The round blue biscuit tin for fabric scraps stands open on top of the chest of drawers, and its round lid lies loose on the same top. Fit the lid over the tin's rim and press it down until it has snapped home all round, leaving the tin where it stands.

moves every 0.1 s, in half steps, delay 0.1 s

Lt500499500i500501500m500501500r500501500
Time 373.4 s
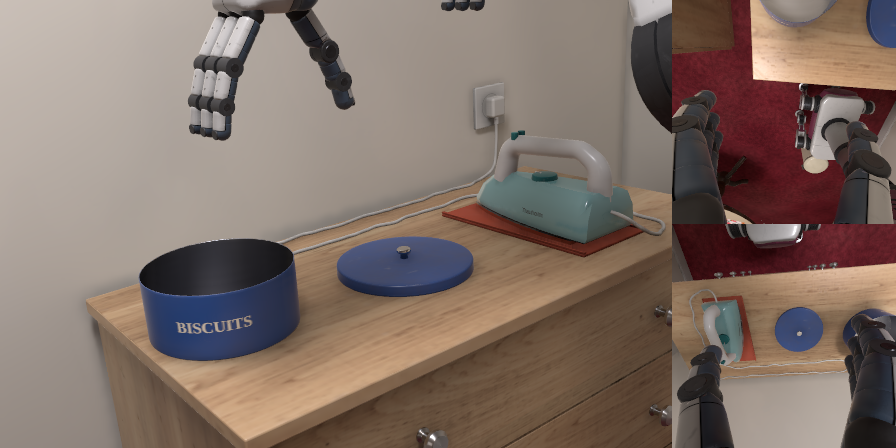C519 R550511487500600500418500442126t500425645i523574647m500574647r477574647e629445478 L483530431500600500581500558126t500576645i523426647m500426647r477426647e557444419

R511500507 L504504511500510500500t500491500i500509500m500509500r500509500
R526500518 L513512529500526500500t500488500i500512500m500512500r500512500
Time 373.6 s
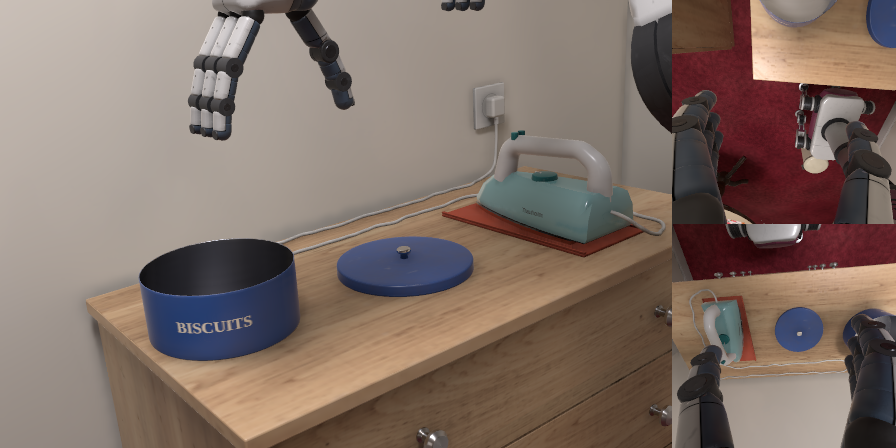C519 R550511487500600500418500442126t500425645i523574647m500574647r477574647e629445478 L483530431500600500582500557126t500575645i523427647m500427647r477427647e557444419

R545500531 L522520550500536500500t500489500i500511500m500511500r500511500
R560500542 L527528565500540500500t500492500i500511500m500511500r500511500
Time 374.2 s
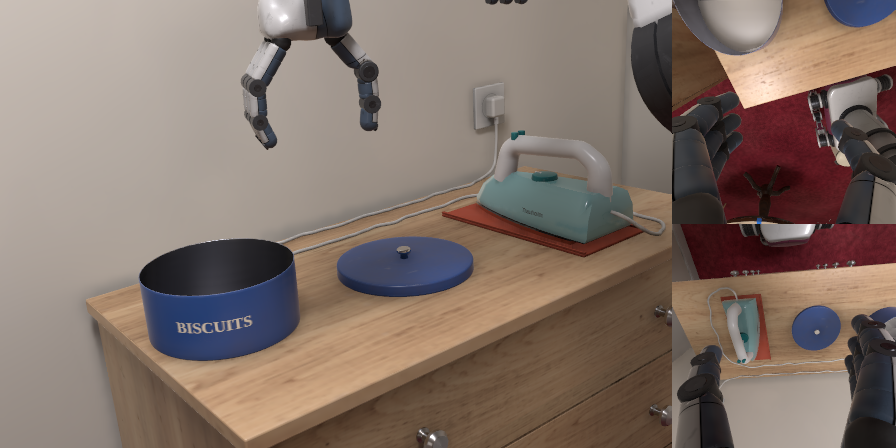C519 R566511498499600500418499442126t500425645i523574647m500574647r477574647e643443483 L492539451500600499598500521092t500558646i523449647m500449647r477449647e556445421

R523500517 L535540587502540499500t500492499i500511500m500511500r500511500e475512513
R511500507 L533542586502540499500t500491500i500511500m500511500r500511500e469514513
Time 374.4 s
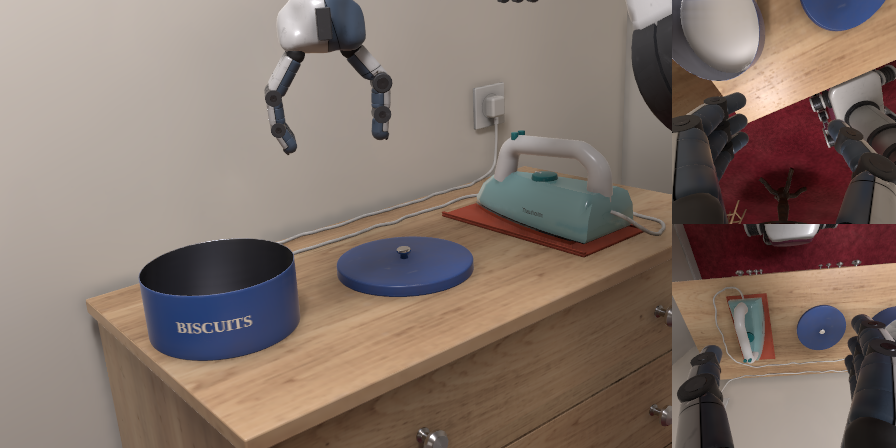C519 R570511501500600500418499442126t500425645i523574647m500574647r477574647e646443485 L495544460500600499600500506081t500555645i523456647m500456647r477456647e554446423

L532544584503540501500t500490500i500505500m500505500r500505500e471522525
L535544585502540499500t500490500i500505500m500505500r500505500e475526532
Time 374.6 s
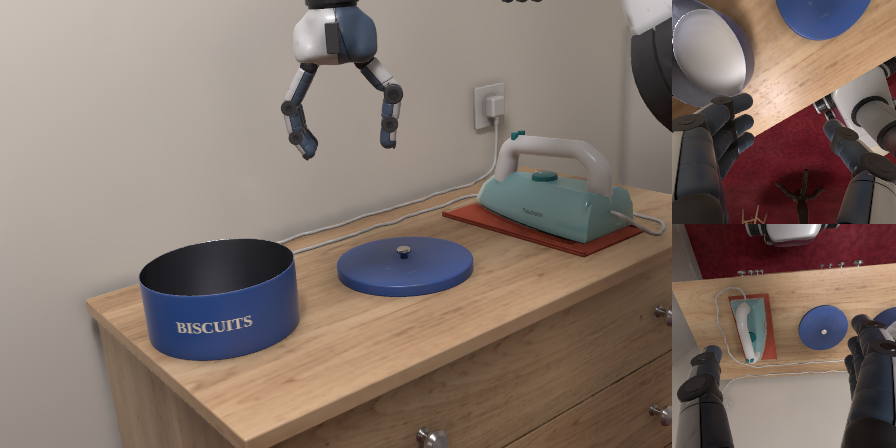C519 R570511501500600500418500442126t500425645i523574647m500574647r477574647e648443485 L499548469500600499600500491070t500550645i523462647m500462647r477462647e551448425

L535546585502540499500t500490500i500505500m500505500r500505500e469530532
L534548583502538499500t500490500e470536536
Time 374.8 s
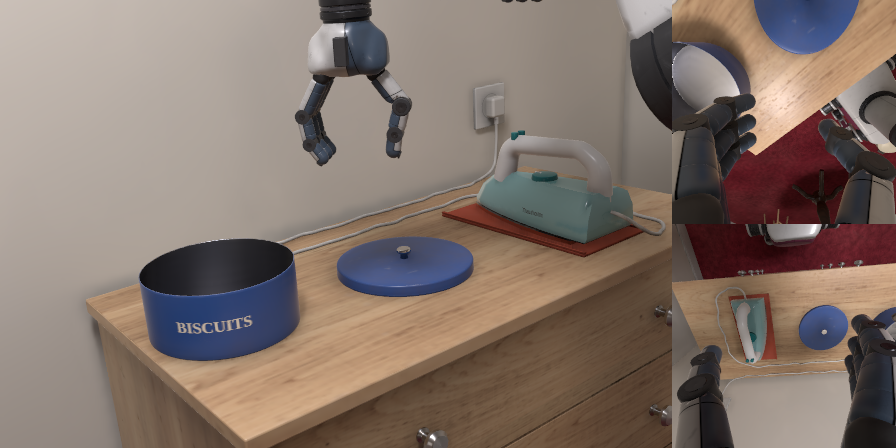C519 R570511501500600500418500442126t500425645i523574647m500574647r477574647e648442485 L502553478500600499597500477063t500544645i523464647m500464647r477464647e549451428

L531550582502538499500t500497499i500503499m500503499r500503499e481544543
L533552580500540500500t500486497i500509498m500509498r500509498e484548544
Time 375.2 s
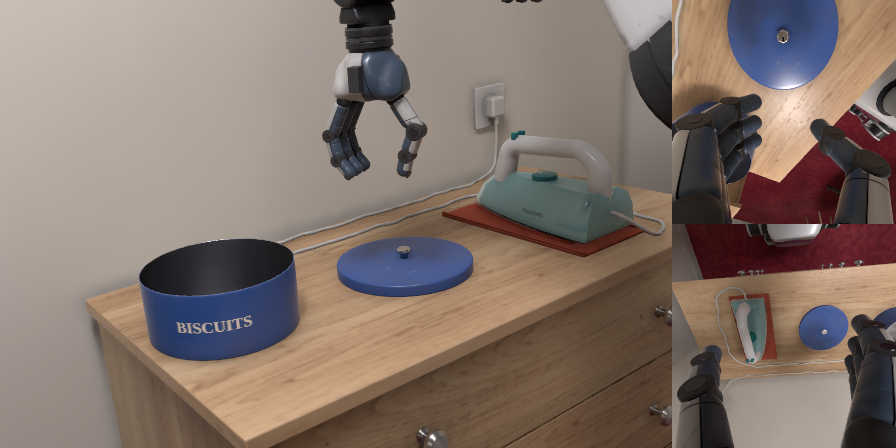C519 R570511501500600500418500442126t500425645i523574647m500574647r477574647e648443485 L509563495500600499587499450045t500534644i523471646m500471646r477471646e544460437

L527556571502540499500t500501501i500496501m500496501r500496501
L525552559502540499500
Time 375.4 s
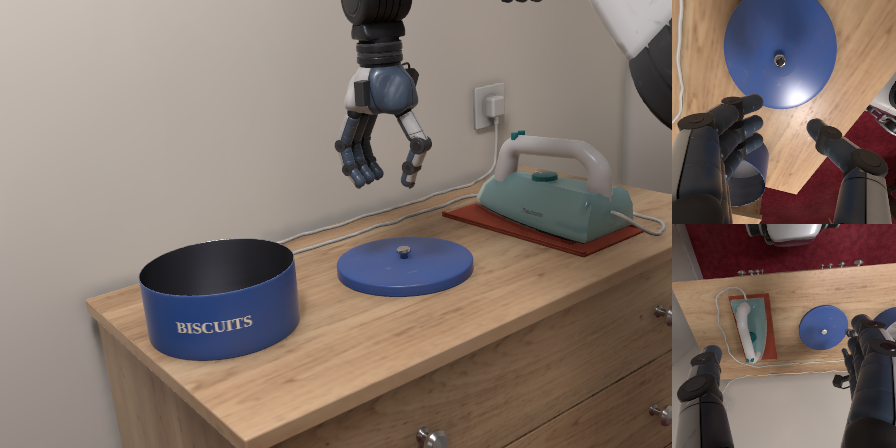C519 R570511501500600500418500442126t500425645i523574647m500574647r477574647e648443485 L512569503500600499578500438043t500531644i523471646m500471646r477471646e541466442

L519544546502540499500
L514534533502540499500
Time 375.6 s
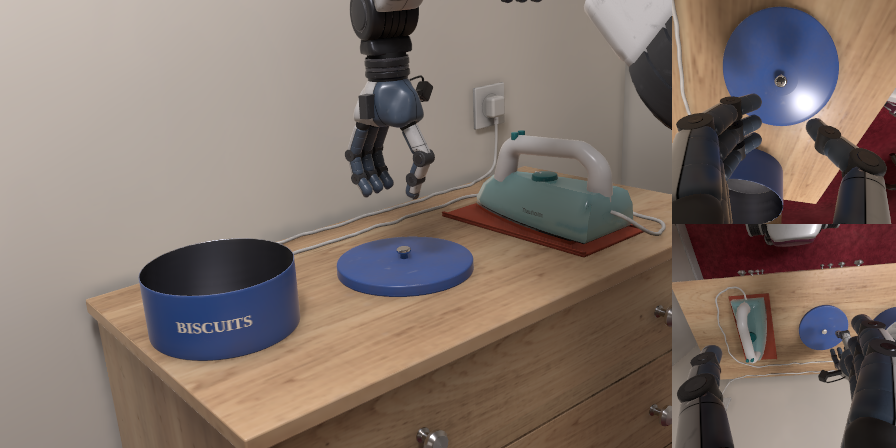C519 R570511502500600500418500442126t500425645i523574647m500574647r477574647e648443485 L515574509500600499569499427047t500533645i523469647m500469647r477469647e540472446

L507520519503530501500
L503508508
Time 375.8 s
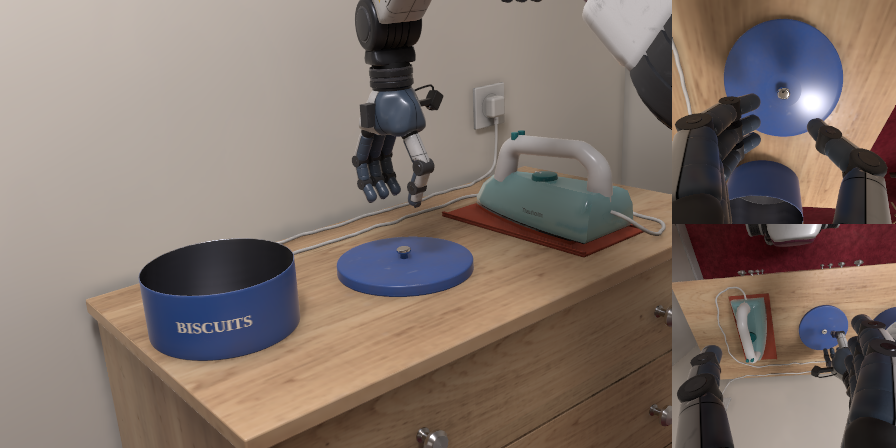C519 R570511501500600500418500442126t500425645i523574647m500574647r477574647e648443485 L516578512500600499558499418048t500534645i523468647m500468647r477468647e539477449

hold
L500500500500500500500
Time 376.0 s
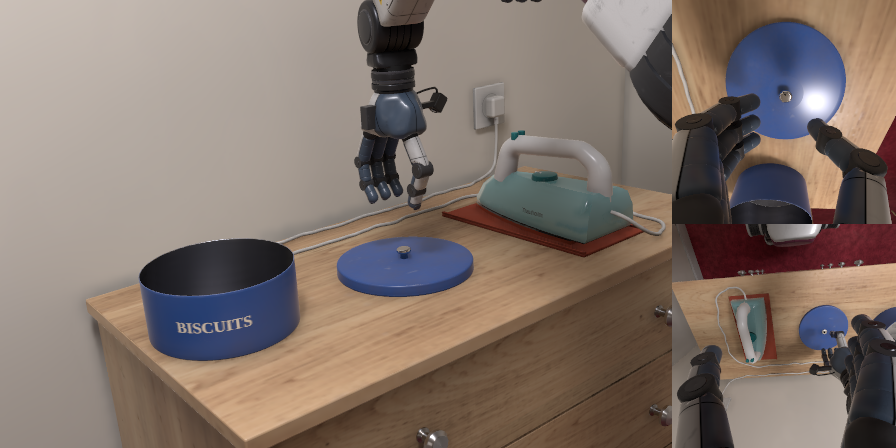C519 R570511501500600500418500442126t500425645i523574647m500574647r477574647e648443485 L516578513500600500555500417048t500534645i523468647m500468647r477468647e539477449

hold
hold
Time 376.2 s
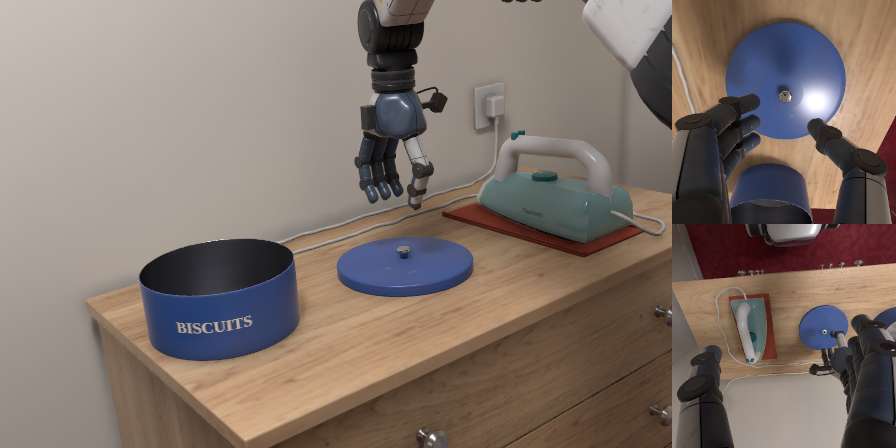C519 R570511501500600500418500442126t500425645i523574647m500574647r477574647e648443485 L516578513500600500555500417048t500534645i523468647m500468647r477468647e539477449

L501524497t500495500i500505500m500505500r500505500
L501548497
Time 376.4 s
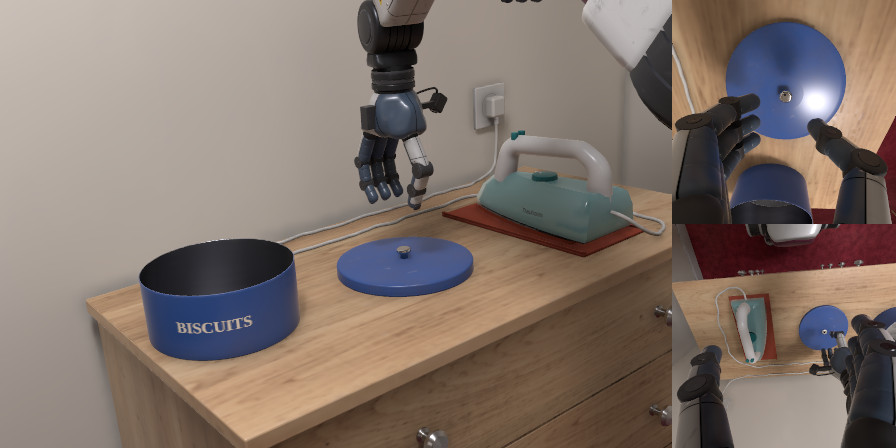C519 R570511501500600500418500442126t500425645i523574647m500574647r477574647e648443485 L516578513500600500555500417048t500534645i523468647m500468647r477468647e539478449

L501570497t500495500i500505500m500505500r500505500
L500576500t500499500i500501500m500501500r500501500
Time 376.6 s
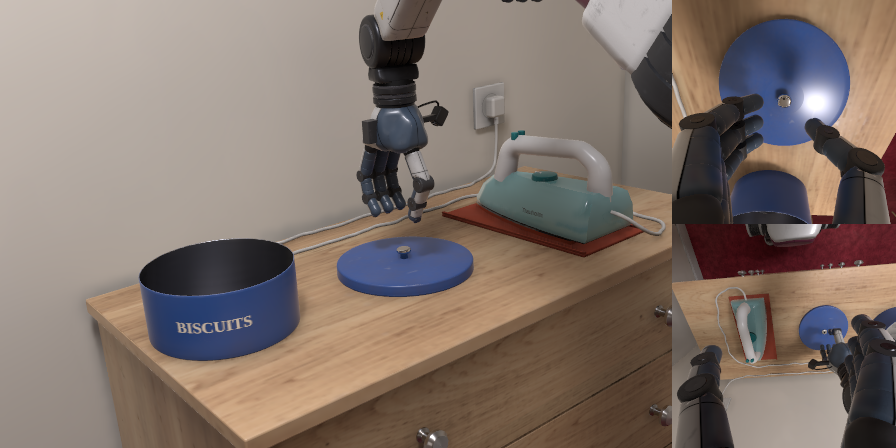C519 R570511501500600500418500442126t500425645i523574647m500574647r477574647e648443485 L516585512500600500555500417041t500530645i523472647m500472647r477472647e538480450

L502568499t500496499i500502499m500502499r500502499
L502550499t500497500i500503500m500503500r500503500
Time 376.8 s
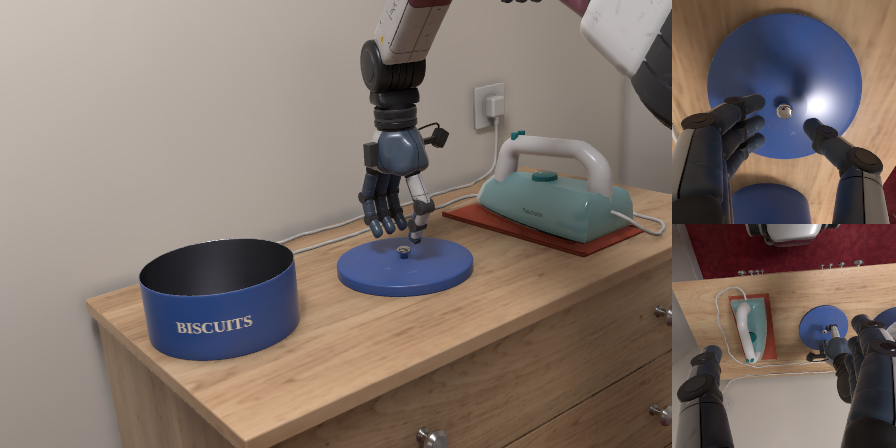C519 R570511501500600500418500442126t500425645i523574647m500574647r477574647e648443485 L516593512500600500555500417039t500529645i523473647m500473647r477473647e537485452

L500532500t500496500i500502500m500502500r500502500
L499518498t500493498i500504499m500504499r500504499
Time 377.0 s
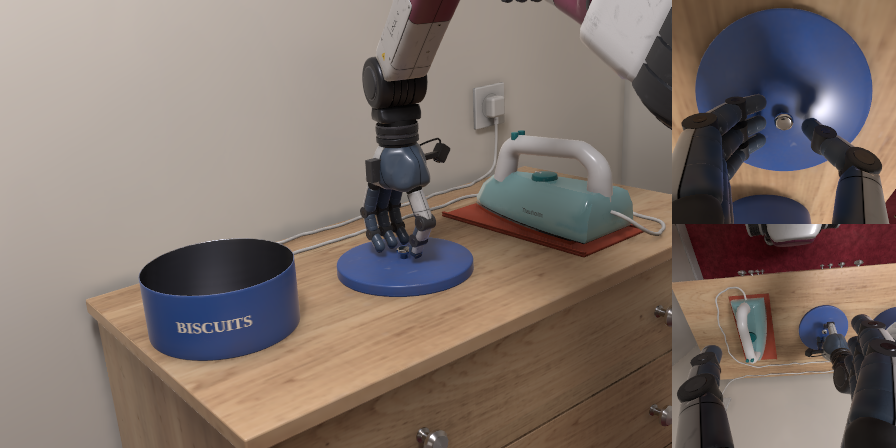C519 R570511501500600500418500442126t500425645i523574647m500574647r477574647e648443485 L517597512500600500555500417035t500527645i523474646m500474646r477474646e537488454

L500508500t500498500i500501500m500501500r500501500
L500504500t500501500
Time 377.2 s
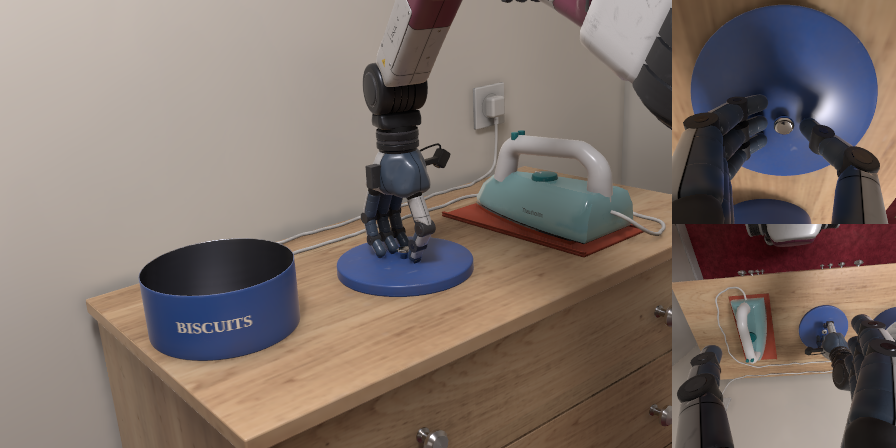C519 R570511501500600500418500442126t500425645i523574647m500574647r477574647e648443485 L517599512500600500555500417031t500524644i523476646m500476646r477476646e537490454

Lt500503501
Li500499501
Lt500503501
Lt500493501i500507501m500507501r500507501
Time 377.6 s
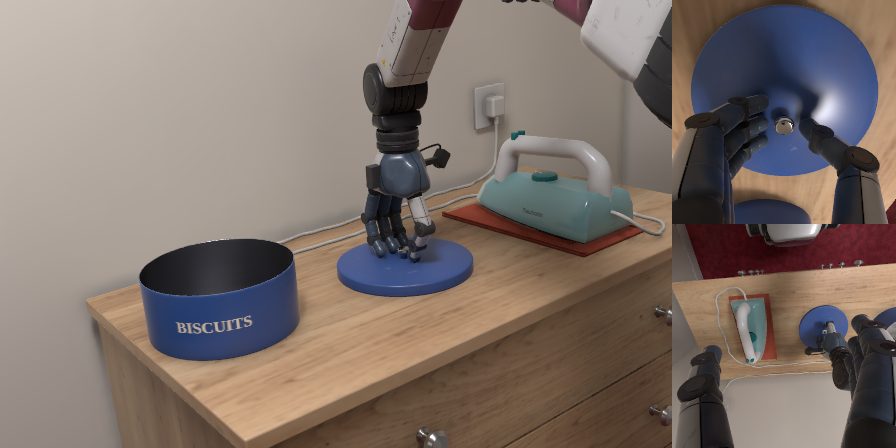C519 R570511501500600500418500442126t500425645i523574647m500574647r477574647e648443485 L516599512500600500555500417031t500525644i523477646m500476646r477476646e537490454

Lt500499500i500500501m500500501r500501500
Lt500494498i500503499m500503499r500503499
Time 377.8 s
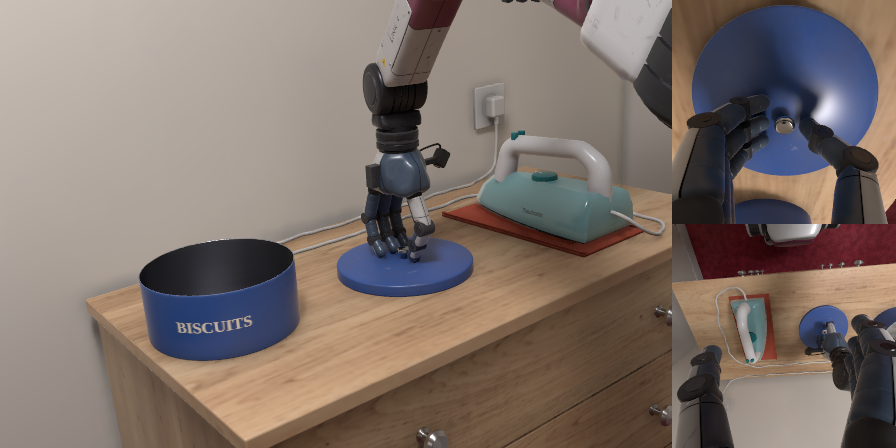C519 R570511501500600500418500442126t500425645i523574647m500574647r477574647e648443485 L516598512500600500555501417028t500524645i523477647m500479647r477479647e537490454

Lt500489497i500507498m500505498r500505498
Lt500489497i500508498m500506498r500506499
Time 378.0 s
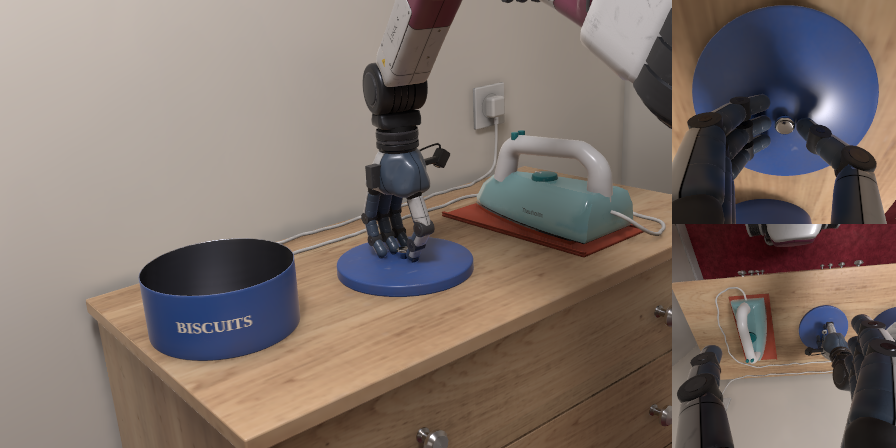C519 R570511501500600500418500442126t500425645i523574647m500574647r477574647e648443485 L516599512500600501555501417024t500521644i523478646m500480646r477480646e537490454

Lr500505499
hold
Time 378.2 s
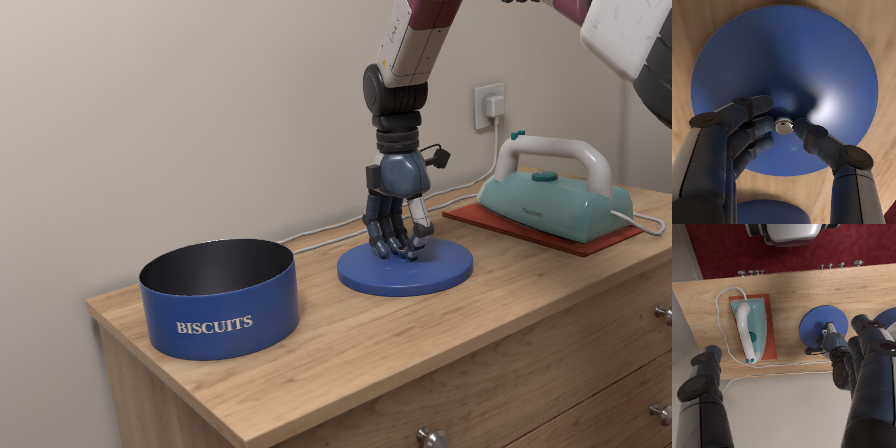C519 R570511501500600500418500442126t500425645i523574647m500574647r477574647e648443485 L517599512500600500555501417018t500517643i523482645m500482646r477484645e537490454

Lt500493498i500503500m500505499r500502500
hold
L498500501i500502500
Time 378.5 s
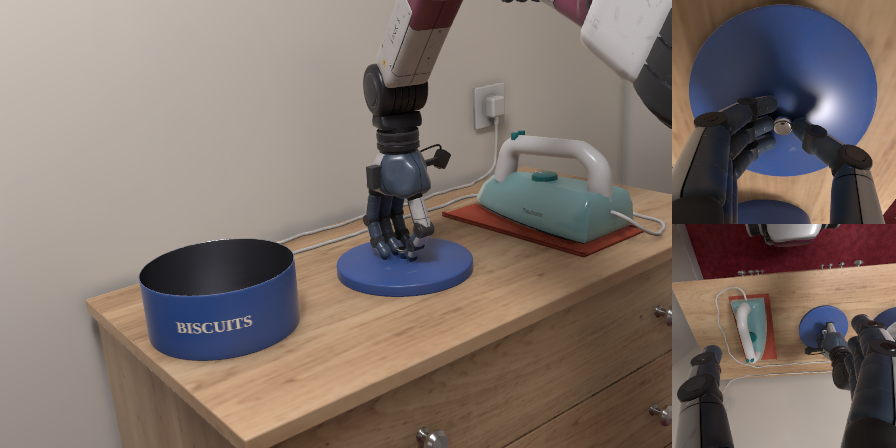C519 R570511501500600500418500442126t500425645i523574647m500574647r477574647e648443485 L517599512500600500555500417017t500517643i523485645m500482646r477485645e537490454

L498490501t500493498m500506499r500501500
L498476501m500507499r500502500
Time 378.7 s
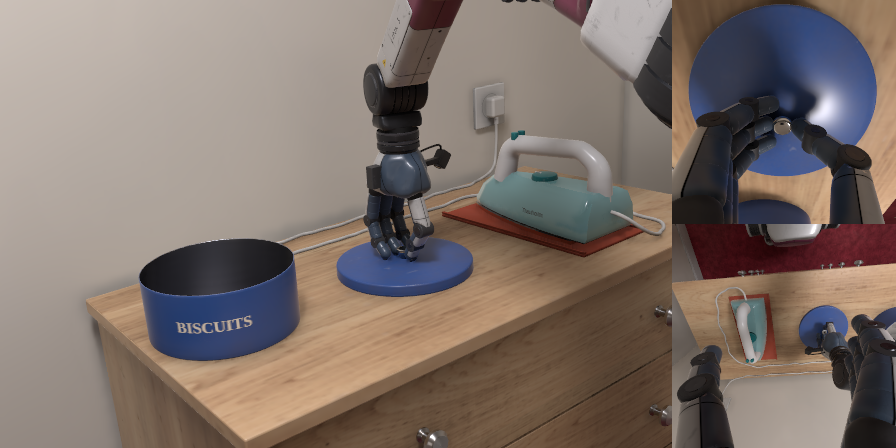C519 R570511501500600500418500442126t500425645i523574647m500574647r477574647e648443485 L517599512500600500555500417017t500516643i523486645m500481646r477486645e537490454

L495456498i500501500m500508498
L489438493i500502500m500510498
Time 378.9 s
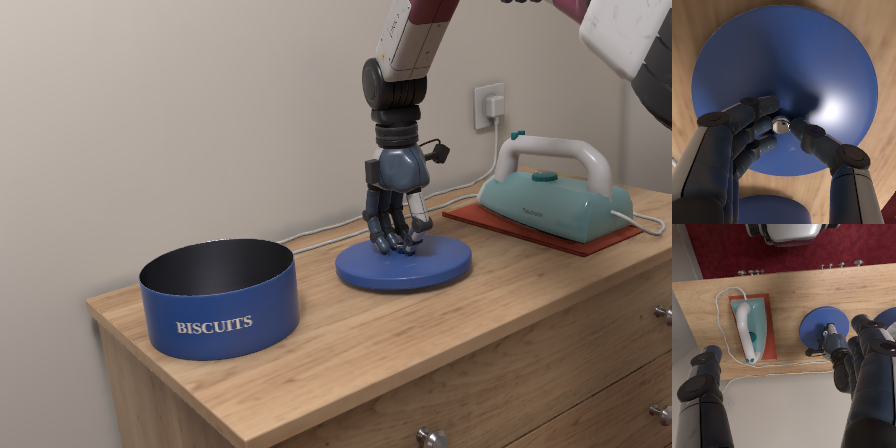C519 R570511502500600500418500442126t500425645i523574647m500574647r477574647e648443485 L516596512500600500555500417017t500515643i523487645m500481647r477487645e537488454

L473424484t500494498m500510497
L457420475t500493498r500501500
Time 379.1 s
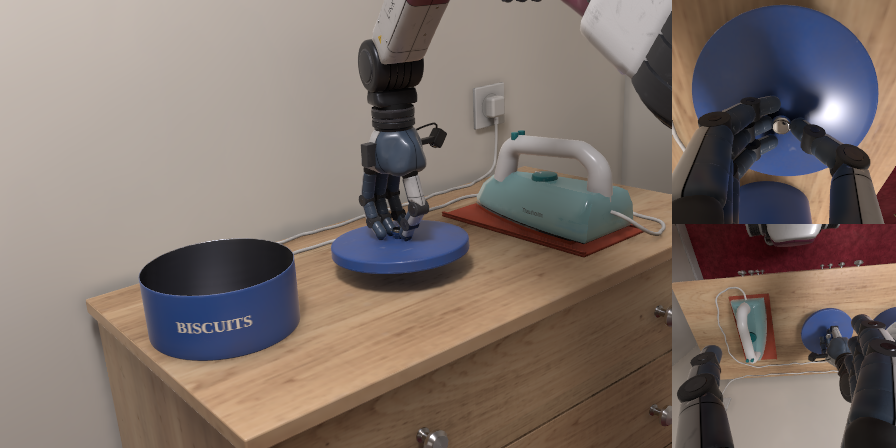C519 R570511501500600500418500442126t500425645i523574647m500574647r477574647e648443485 L515589511499600500555501417017t500515644i523488645m500481647r477488645e537484452

L441428466
L430440459i500501500m500510497
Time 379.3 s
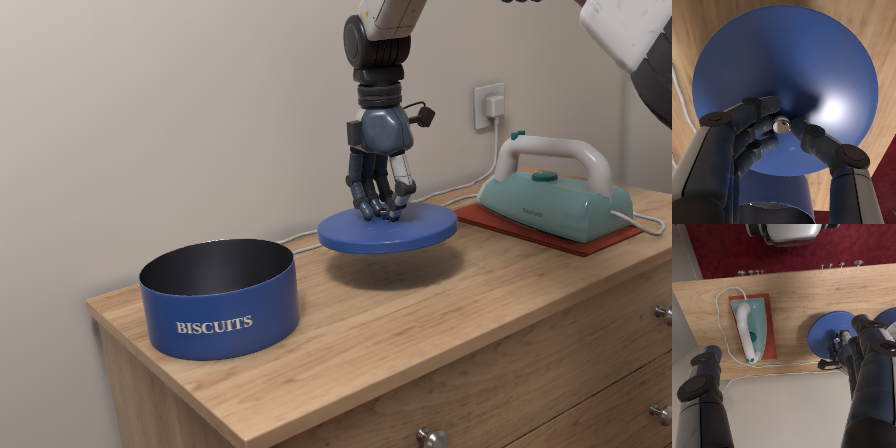C519 R570511501500600500418500442126t500425645i523574647m500574647r477574647e648443485 L510580508500600501555501417017t500515644i523489645m500481647r477488645e535478448

L422454453r500501500
L417466451
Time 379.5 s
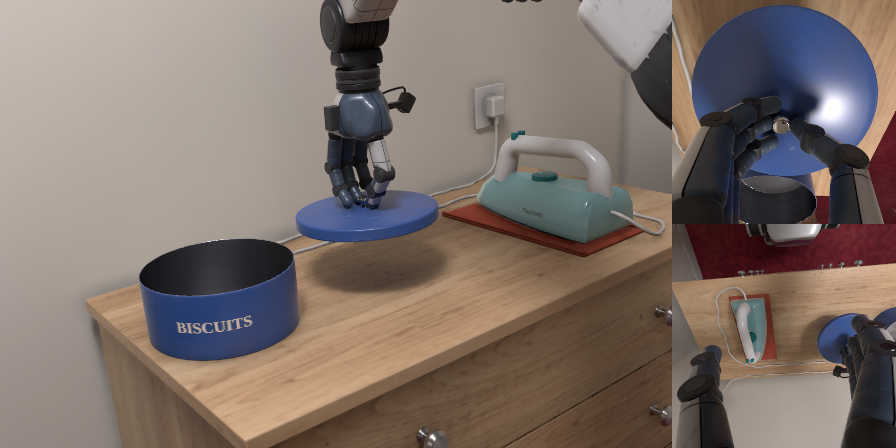C519 R570511501500600500418500442126t500425645i523574647m500574647r477574647e648443485 L502574504500600501555501417017t500515644i523489645m500481647r477488645e532474444

L414476448
L411484447
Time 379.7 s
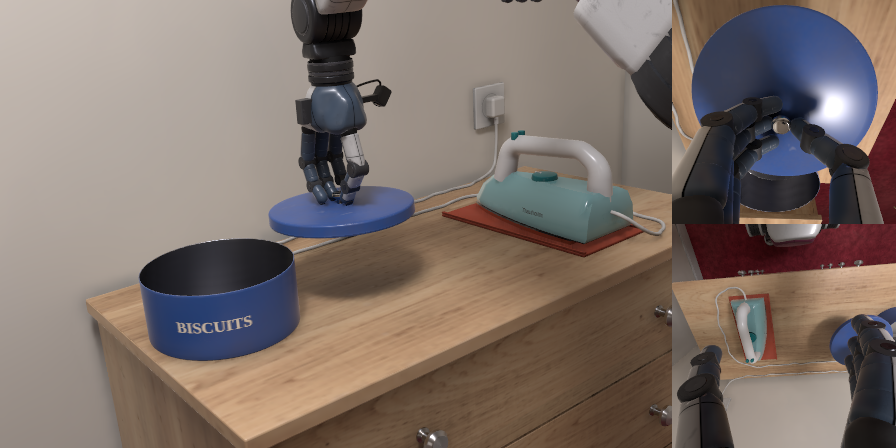C519 R570511501500600500418500442126t500425645i523574647m500574647r477574647e648443485 L493571498500600500555500417017t500515644i523489645m500481647r477489645e527472440

L411492447
L412498449
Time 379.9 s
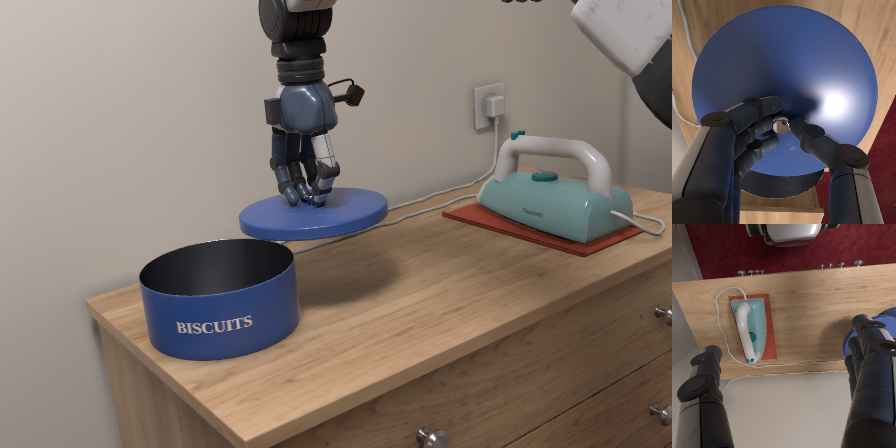C519 R570511501500600500418500442126t500425645i523574647m500574647r477574647e648443485 L484570493500600500555500417017t500515644i523489645m500481647r477489645e522471436

L412506449
L412510449i500501500m500511497r500501500
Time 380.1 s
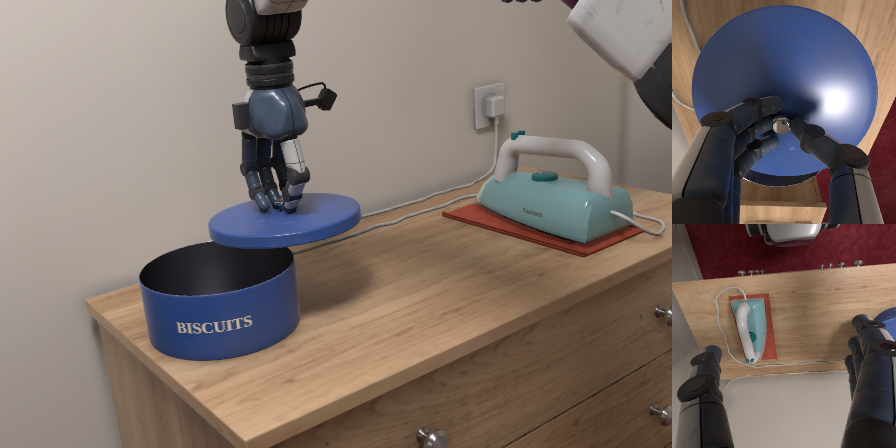C519 R570511501500600500418500442126t500425645i523574647m500574647r477574647e648443485 L475570487500600500555500417017t500515644i523489645m500481647r477489645e517471432

L419512452
L430514459
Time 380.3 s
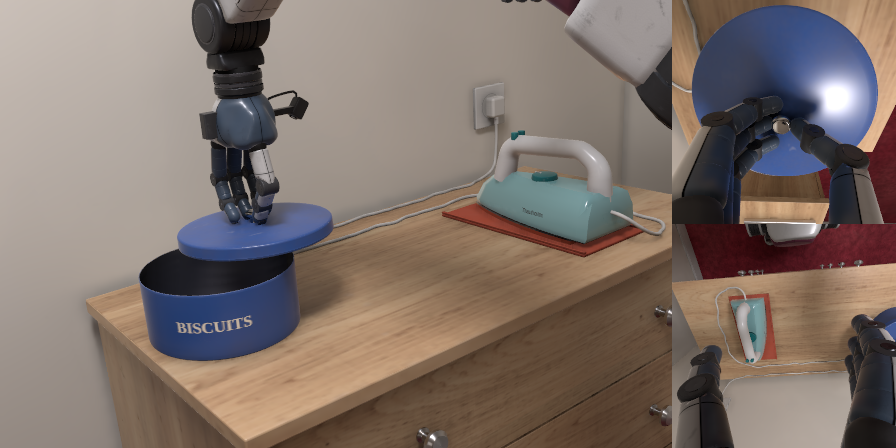C519 R570511501500600500418500442126t500425645i523574647m500574647r477574647e648443485 L465571482500600500555500417017t500515644i523490645m500481647r477489645e511474429

L446514468
L462512477
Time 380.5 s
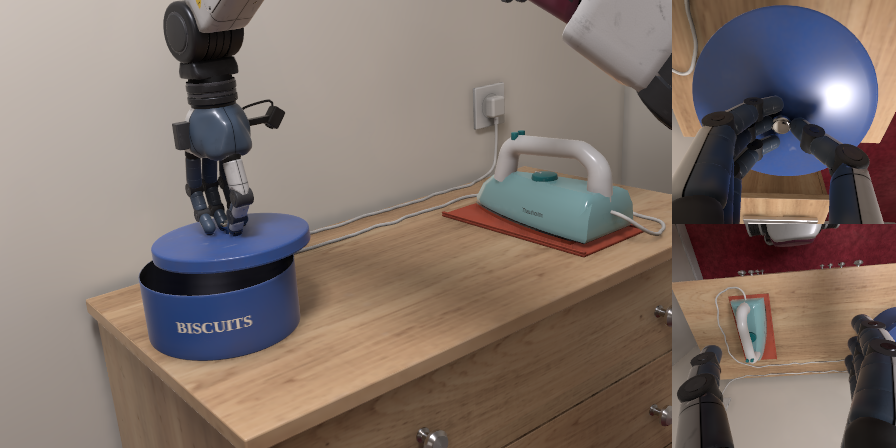C519 R570511501500600500418500442126t500425645i523574647m500574647r477574647e648443485 L459573478500600500555500417017t500515644i523490645m500481647r477490645e507476427

L481508488
hold
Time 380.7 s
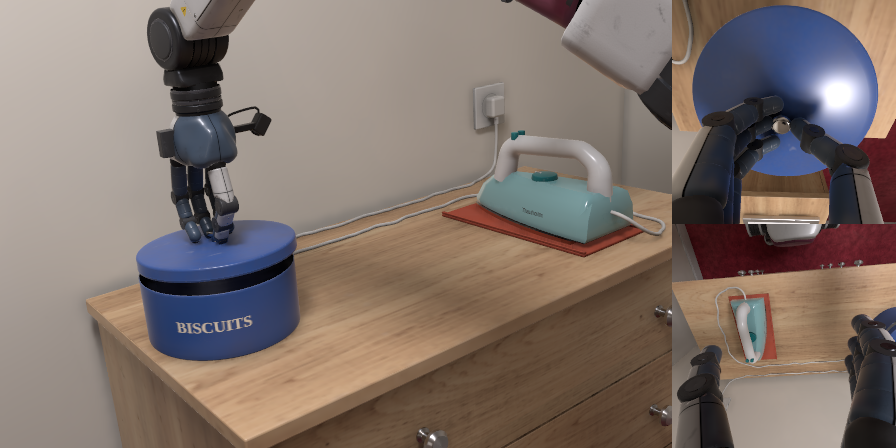C519 R570511501500600500418500442126t500425645i523574647m500574647r477574647e648443485 L455574476500600500555500417017t500515644i523490645m500481647r477490645e504478425

hold
Lt500492498m500512496
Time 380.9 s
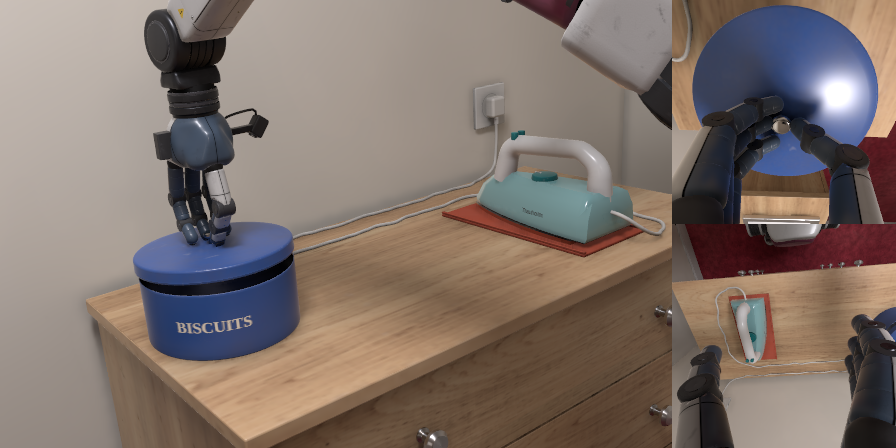C519 R570511501500600500418500442126t500425645i523574647m500574647r477574647e648443485 L455574476500600500555500417017t500515644i523490645m500481647r477490645e504478425

hold
L500500500
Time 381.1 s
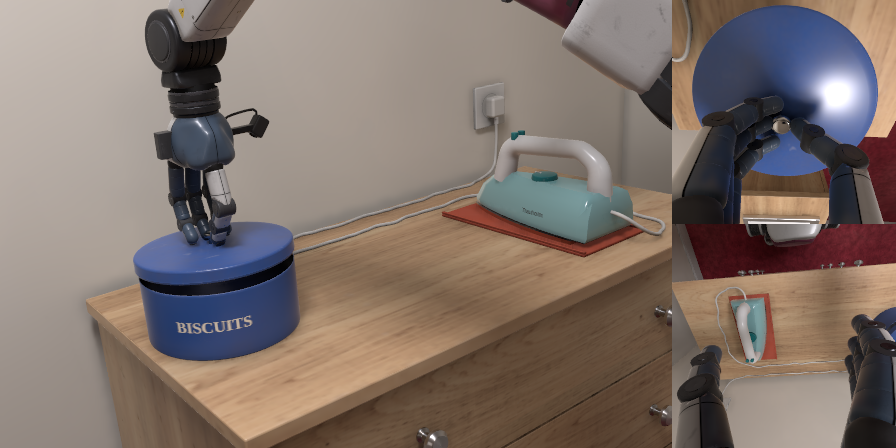C519 R570511501500600500418500442126t500425645i523574647m500574647r477574647e648443485 L455574476500600500555500417016t500515644i523490645m500481647r477490645e504478425

L502502499505500502500
R500500500 L502508499
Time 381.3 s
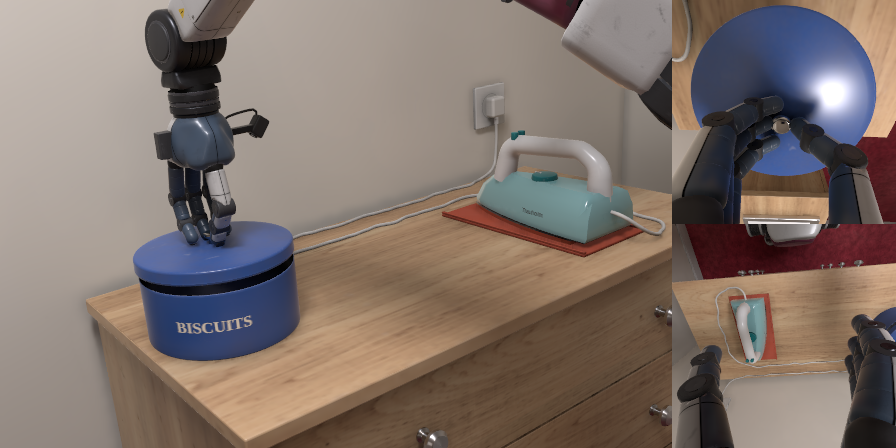C519 R570511501500600500418500442126t500425645i523574647m500574647r477574647e648443485 L455574476499600500555501417016t500515645i523490645m500481647r477490645e504478425

L500514500
L500520500
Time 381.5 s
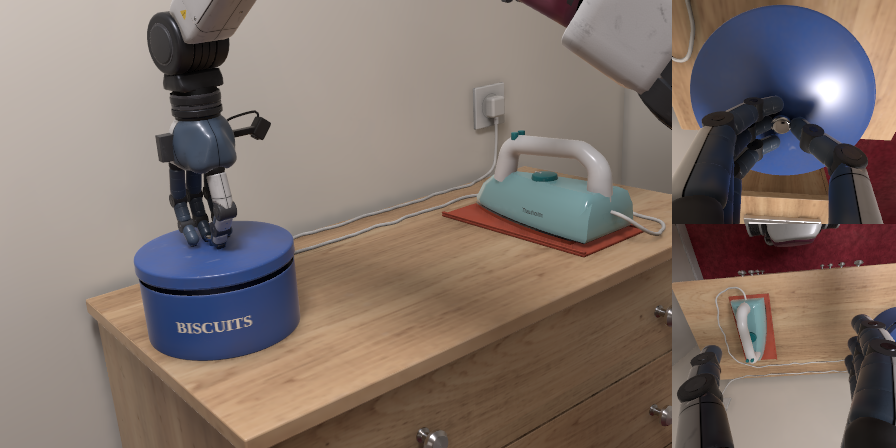C519 R570511501500600500418500442126t500425645i523574647m500574647r477574647e648443485 L455575476499600502555503417016t500515645i523490645m500481647r477490645e504477424

L500522500
L500520500
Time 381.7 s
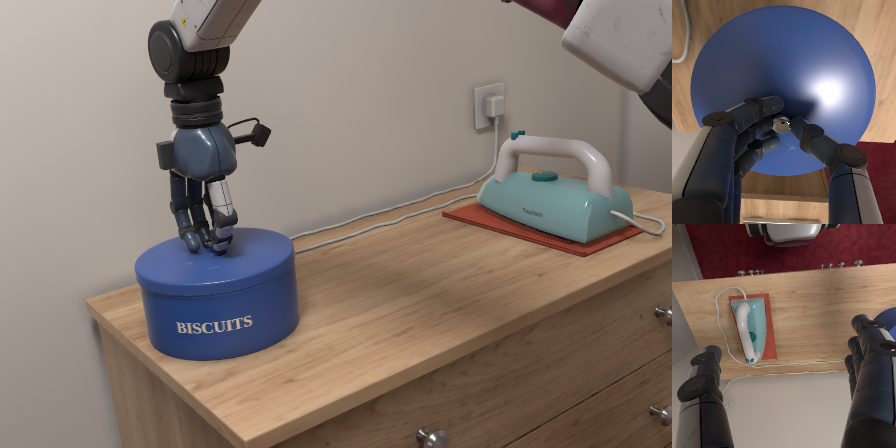C519 R570511501500600500418500442126t500425645i523574647m500574647r477574647e647443485 L455578476499600502555503417016t500515645i523490645m500481647r477490645e504479425

L500520500
L500522500i500501500m500513496r500501500
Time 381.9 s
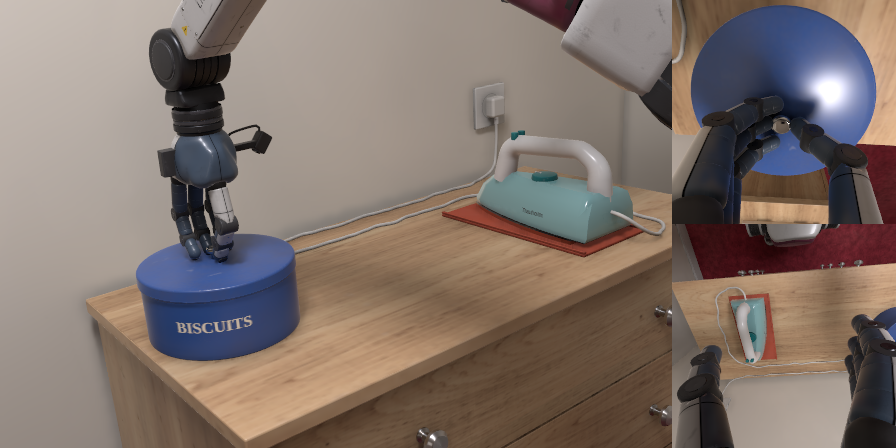C519 R570511501500600500418500442126t500425645i523574647m500574647r477574647e647443485 L455580476499600502555503417016t500515645i523490645m500481647r477490645e503480425

L500522500
L500524500
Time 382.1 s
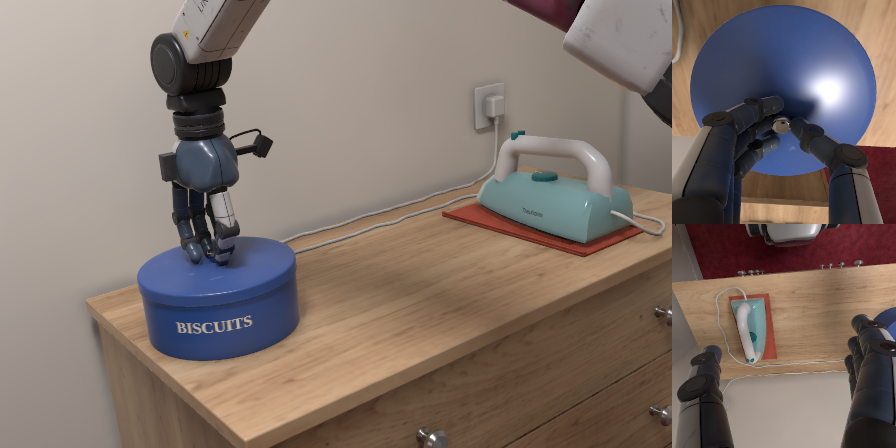C519 R571511501500600500418500442126t500425645i523574647m500574647r477574647e648443485 L455581475498600502555503417016t500515644i523491645m500481647r477490645e503481426

L498524501502500499500t500490497m500510498
hold
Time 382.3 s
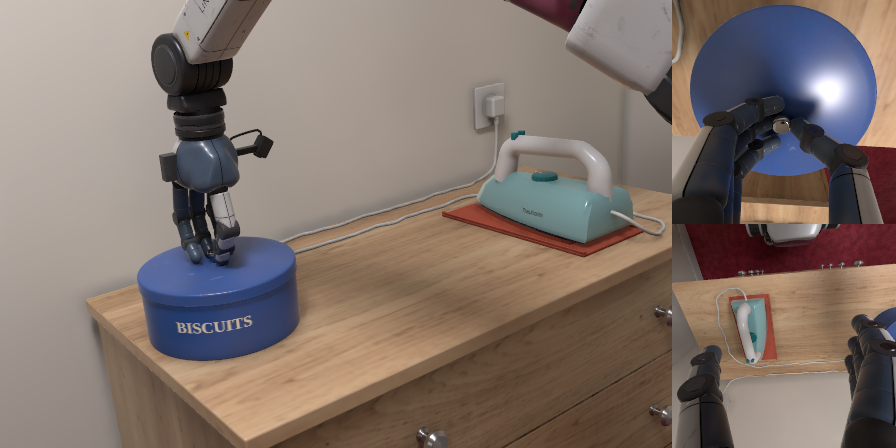C519 R571511501500600500418500442126t500425645i523574647m500574647r477574647e647443485 L455581475498600503555503417016t500515644i523491645m500481647r477491645e503481426

L499524503500500500500
L499524503
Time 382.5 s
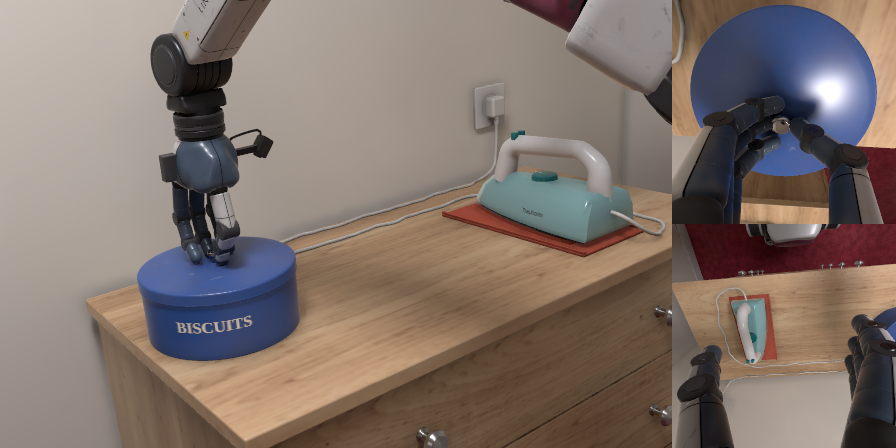C519 R571511501500600500418500442126t500425645i523574647m500574647r477574647e647443485 L455581475498600503555504417016t500515644i523491645m500481647r477491645e502481425

Lt500493497m500508498
L499518503t500497499m500503499
L499512503t500501500i500499500m500499500r500499500
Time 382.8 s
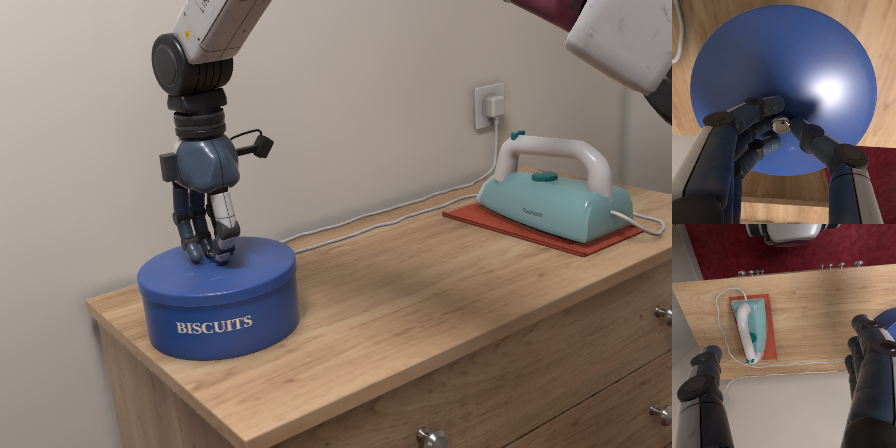C519 R571511501500600500418500442126t500425645i523574647m500574647r477574647e647443485 L455581475498600503555504417016t500515644i523491645m500481647r477491645e503481426

L498508501t500502500i500497500m500498500r500497500
L498506501t500504500i500496500m500496500r500496500
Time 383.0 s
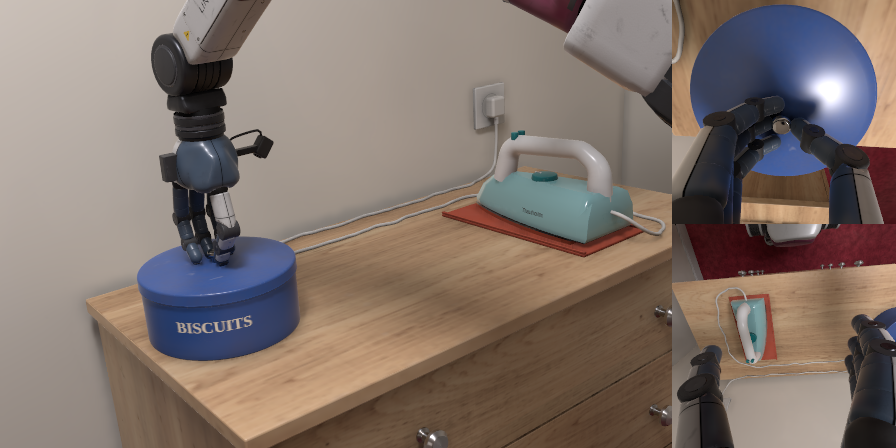C519 R571511501500600500418500442126t500425645i523574647m500574647r477574647e647443485 L455581475498600503555503417017t500515644i523491645m500481647r477491645e503481426

Lt500505500i500495500m500495500r500495500
L500502500t500515501i500485501m500487500r500485501
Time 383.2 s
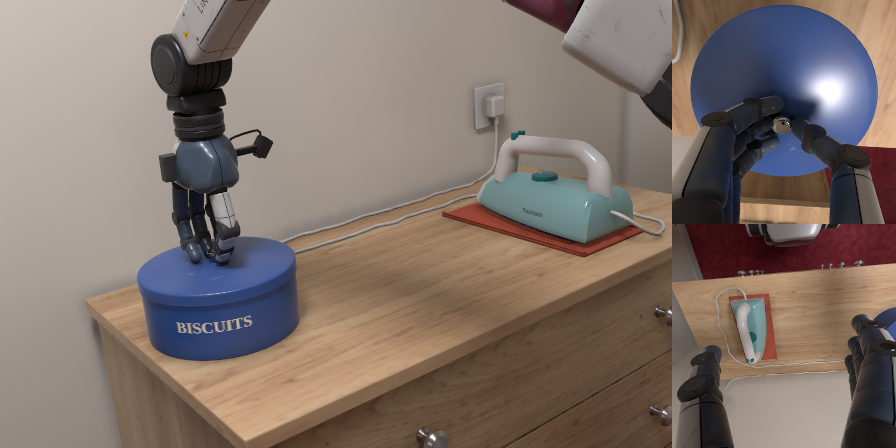C519 R570511501500600500418500442126t500425645i523574647m500574647r477574647e647443485 L455581476498600503555503417018t500516643i523489645m500480646r477489645e503480425

L500492500t500527501i500477501m500477500r500477501
L502478499t500533500i500476501m500476499r500477501
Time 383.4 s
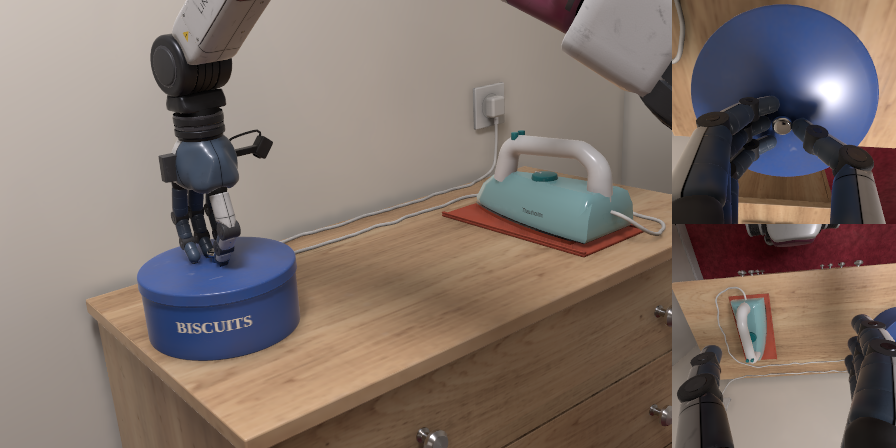C519 R570511501500600500418500442126t500425645i523574647m500574647r477574647e648443485 L455581476498600503555503417026t500519643i523484645m500476646r477484645e503480425

L503454497t500521500m500489500r500484501
L506434492t500506500m500499500
